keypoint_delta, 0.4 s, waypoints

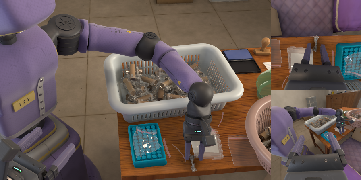R -156 440 318, 46 7 88, 88 5 -47, 68. L 161 674 444, -3 90 -43, -100 0 6, 26. Camera 707, 0 69 72, 100 0 0

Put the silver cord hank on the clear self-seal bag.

R500500500500500500500500500 L500518500500499500500499500
